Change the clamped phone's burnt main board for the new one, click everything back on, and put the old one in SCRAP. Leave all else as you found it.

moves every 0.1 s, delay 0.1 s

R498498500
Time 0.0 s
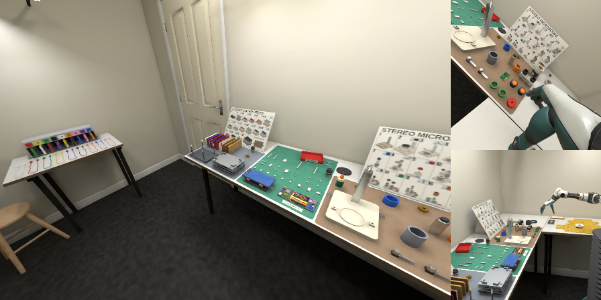C529 R674605259500600500550500587096t515488623i521606624m504606625r487607622l472604602e619568171 E531522

R498496499
R499490499e499505503
R499483499e498509506
R498477500501500499500e498510508
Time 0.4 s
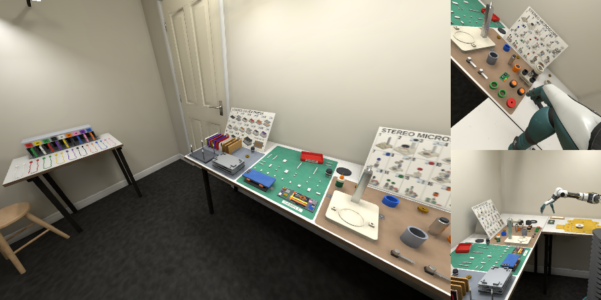C529 R674604259500600500550500587096t515488623i521606624m504606625r487607622l472604602e619569171 E531522

R498472499e498505511
R498473499e497502512
R498476500e497499512
R498476500e497494511
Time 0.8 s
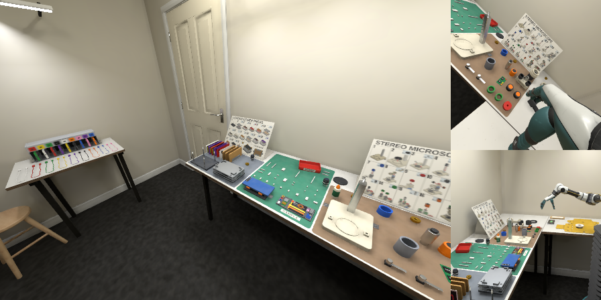C527 R676603263500600501550499586096t515488623i521606624m504606625r487607622l472604602e620581179 E531522

R499475500e497491510
R499476500e497489509
R498477500e497487508
R498476500e498486507
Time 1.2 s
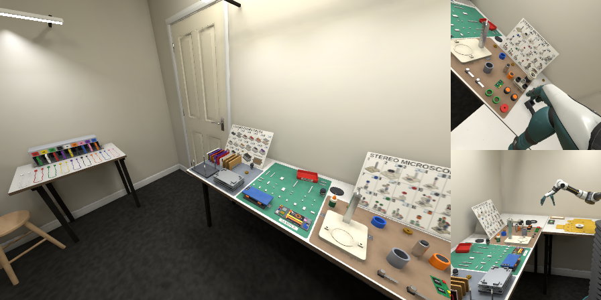C525 R678604266500600501550499586096t515488623i521606624m504606625r487607622l472604602e621588186 E531522

R498478500e498486507
R499480500e498486506
R499480500e498484505
R499478500500500500500e498483505
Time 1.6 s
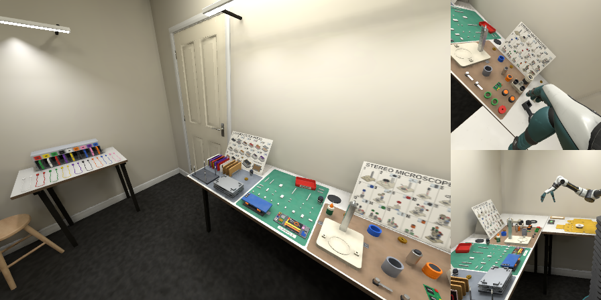C524 R680605269500600500550499586096t515488623i521606624m504606625r487607622l472604602e622591191 E531522

R499477500e498482505
R498478500e498482505
R498479500e498482503
R498482500e498483503
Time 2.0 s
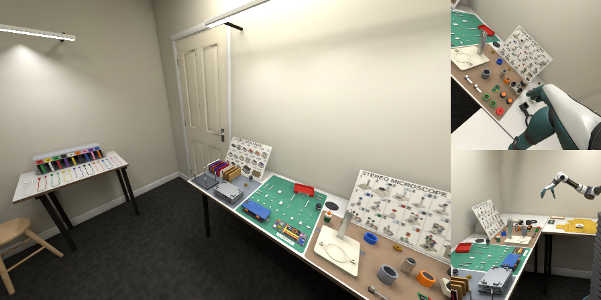C523 R681606271500600500550500586096t515488623i521606624m504606625r487607622l472604602e622593195 E531522

R499487500e497484501
R499492500e498488501
hold
hold
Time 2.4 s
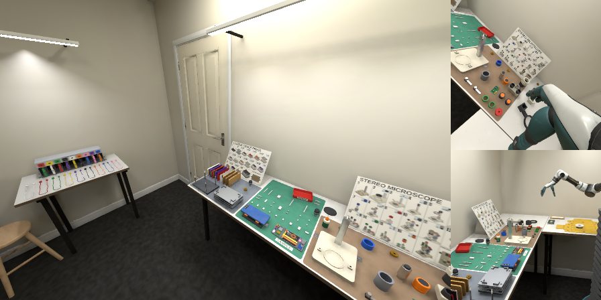C523 R682609272500600500550500586096t515488623i521606624m504606625r487607622l472604602e622595197 E531522

R498498500500500500500
hold
hold
R499497500 B501501501
B504504503
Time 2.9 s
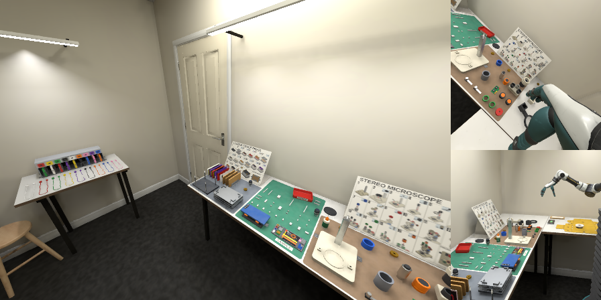C523 R682609272500600500550500586096t515488623i521606624m504606625r487607622l472604602e621594197 E531522

B510510506
B516516509
R498498505499500500500 B521522512
B526528516
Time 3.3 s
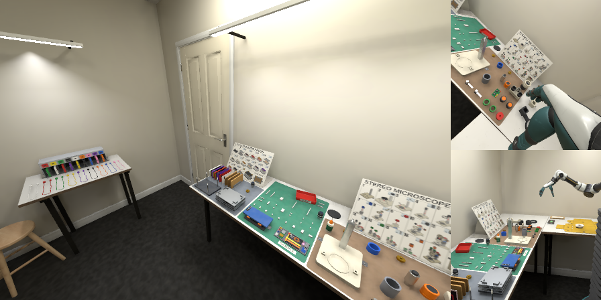C522 R681609273500600501550499586096t515488623i521606624m504606625r487607622l472604602e621595199 E531522

B531533519
B535537522
B538541524
B541544526
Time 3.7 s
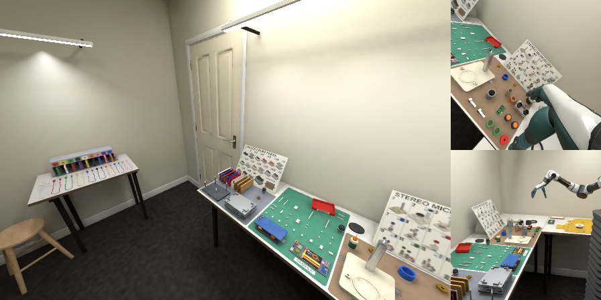C523 R681608272500600500550500586096t515488623i521606624m504606625r487607622l472604602e621595198 E531522

B545548528
R498498502 B546550529
B547551529
B548552530
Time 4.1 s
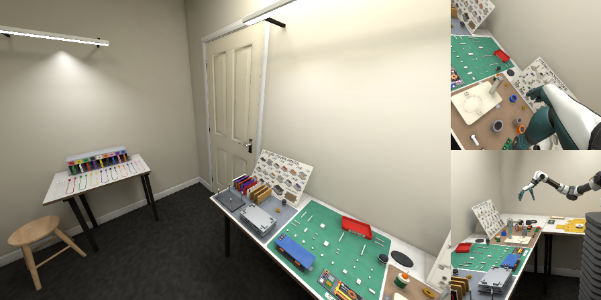C523 R681609272500600500550500586096t515488623i521606624m504606625r487607622l472604602e621594197 E531522

B548551530
B547551530
B545549529
B544547528
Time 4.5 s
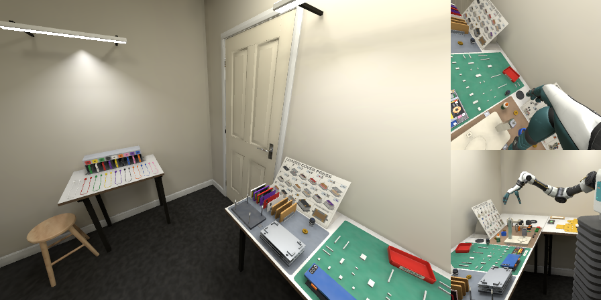C523 R681609272500600500550500586096t515488623i521606624m504606625r487607622l472604602e621594197 E531522

B541544526
B538541524
B534537521
B530531518
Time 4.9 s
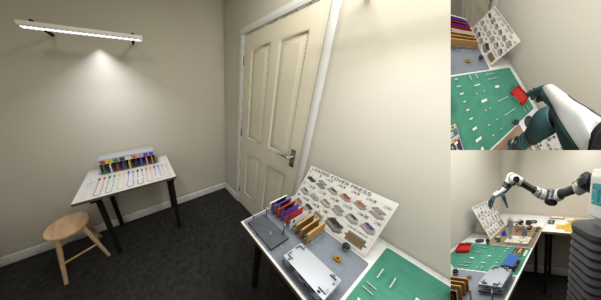C523 R682609271500600500550500586096t515488623i521606624m504606625r487607622l472604602e622594196 E531522

B525526516
B520521513
B515515509
B509509505
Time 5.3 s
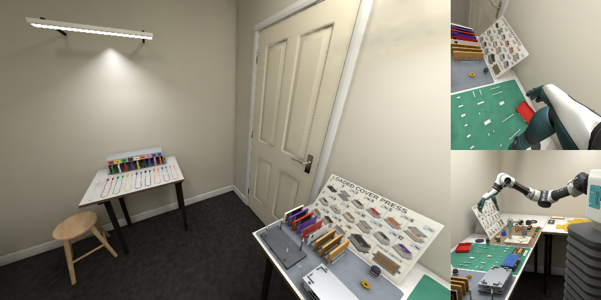C523 R682609271500600500550500586096t515488623i521606624m504606625r487607622l472604602e622594195 E531522

hold
hold
hold
hold
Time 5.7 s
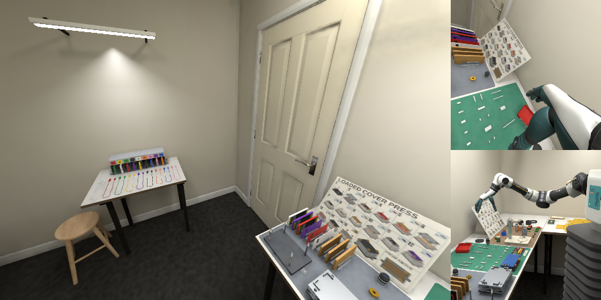C523 R682609271500600500550500586096t515488623i521606624m504606625r487607622l472604602e622594196 E531522

hold
hold
hold
hold
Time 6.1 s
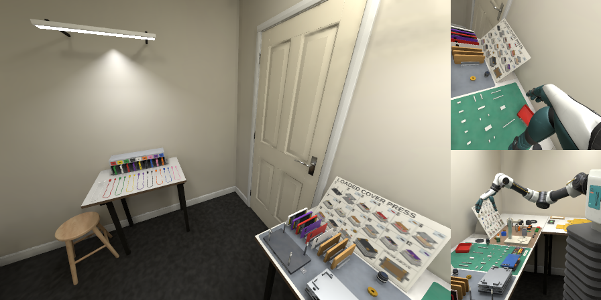C523 R681609272500600500550500586096t515488623i521606624m504606625r487607622l472604602e622594197 E531522

hold
E498501
E485505
E460513
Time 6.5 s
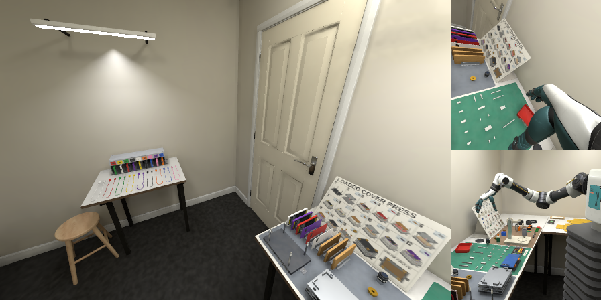C523 R682609272500600500550500586096t515488623i521606624m504606625r487607622l472604602e622594197 E531522

E429524
E397535
E371544
E353550
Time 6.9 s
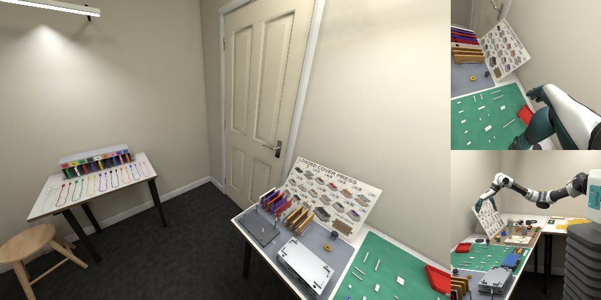C528 R665607315500600500527500596096t515488623i521606624m504606625r487607622l472604602e626593227 E517527

E346553
E349552
E362547
E384539
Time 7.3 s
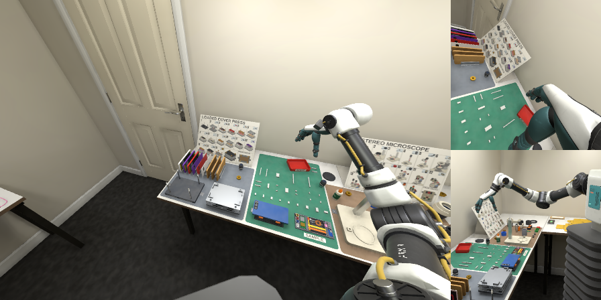C541 R582602394500600500464500593096t515488623i521606624m504606625r487607622l472604602e603588301 E480540

E415529
E450517
hold
hold
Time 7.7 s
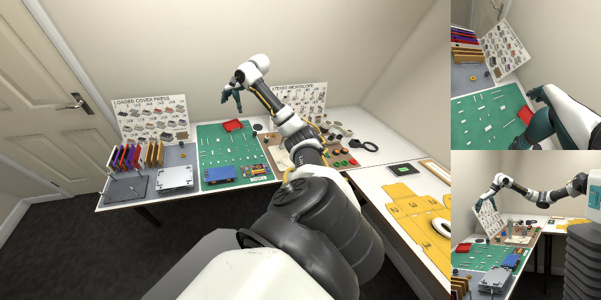C549 R509600413500600500429500570096t515488623i521606624m504606625r487607622l472604602e566585336 E455548

hold
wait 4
Rr500499500
Ri501500500m501500500r500480501l501492504
Ri502500500m502500500r501448487l503463506
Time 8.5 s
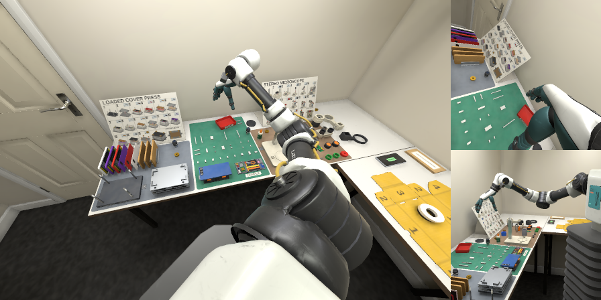C549 R503599413500600500427500568096t515488623i521606624m504606625r487606622l472604602e563585338 E453549

Ri502500500r502438457l507439486
Rr502461448l506448460
Rr502488463l504476456
Rr501499488l500497472
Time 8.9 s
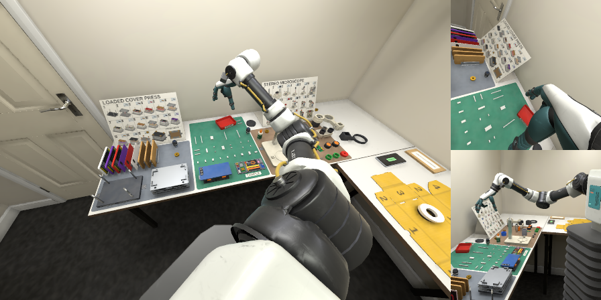C549 R503599413500600500427500568096t515488623i523606624m506606625r490540575l479538578e563585338 E453549

Rr500500498l500500492
R499499498t500505501i500495501m500495500r500500497l500501496
R495505493500502499500
R490512488500505498500i500498501m501500500
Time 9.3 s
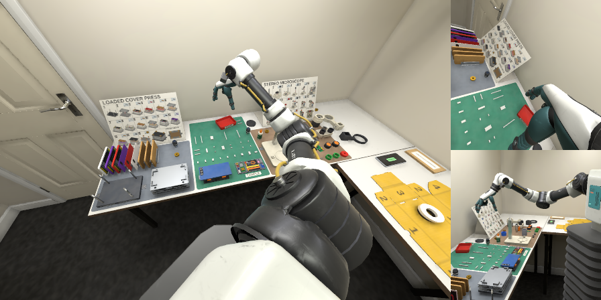C549 R503600413500600500427500568096t515489623i523604625m506605625r490540569l479538561e563585338 E453549

R486522480501508497500i501500500m500498500
R483529474501510497500m500498500
R483535468501511497500i500499500
R484538464501511497500
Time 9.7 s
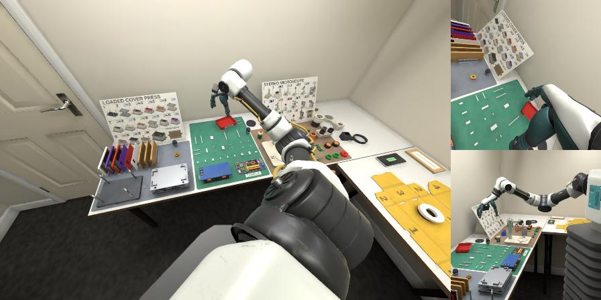C549 R498610405504600500435502576093t515493624i524601625m506601625r490540566l478539559e562596332 E453549

R487539462502511497500
R489539461502511498500
R493539460501511499500
R495538460501511500500
